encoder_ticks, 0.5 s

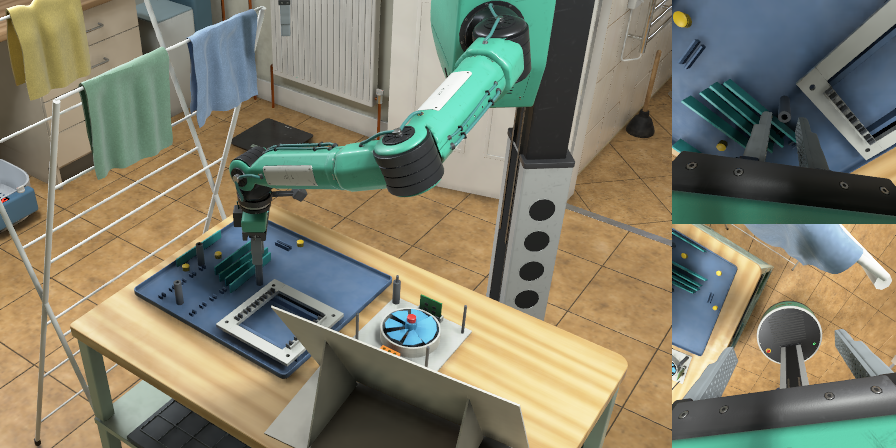R joints 108 25 -86 105 -71 96 -98, 500 -39 1297, 0 0 -100, 0 -100 0, 110. L joints 79 57 -103 97 81 -69 -142, 572 364 946, 0 0 -100, 7 100 0, 28. Torso joints 781. Base. Camera 503 1781 2018, -5 -82 -58, -100 6 1
3281,2331,1065,3242,1240,3146,930,110,2946,2702,879,3148,2968,1266,428,28,781,0,0,2048

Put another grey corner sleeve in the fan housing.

3280,2331,1065,3241,1240,3146,929,110,2936,2698,878,3138,2963,1278,431,28,781,0,0,2048
